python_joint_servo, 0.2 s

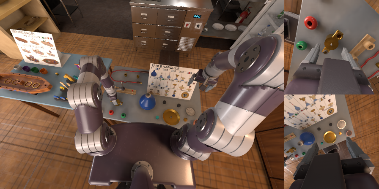R joints 22 3 18 115 0 36 -1, 378 -317 397, 13 -5 -99, -36 -93 0, 94. L joints 10 52 33 86 0 9 92, 422 251 88, 0 0 -100, 98 19 0, 73. Torso joints 773. Base. Camera 8 2 931, 49 2 -87, 4 -100 0
right.servo_j([0.387, 0.053, 0.318, 2.008, 0.006, 0.621, -0.019])
right.gripper.move(0.094)
left.servo_j([0.170, 0.908, 0.574, 1.494, -0.007, 0.159, 1.604])
left.gripper.move(0.073)
torso.move(0.773)
base.move(0.000, 0.000, 0.000)

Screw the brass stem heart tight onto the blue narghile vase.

left.servo_j([0.172, 0.994, 0.579, 1.430, -0.009, 0.130, 1.603])
